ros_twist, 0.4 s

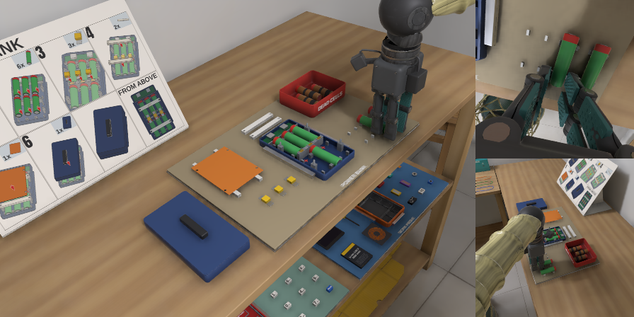R 648 29 33, 0 -1 -100, 35 -94 1, 23. Camera 103 533 556, 73 -24 -64, -39 -92 -9

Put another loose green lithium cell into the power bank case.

twist: {linear: {x: 0.001, y: -0.002, z: 0.007}, angular: {x: 0.00, y: 0.00, z: 0.00}}
gripper: {position: 0.010}
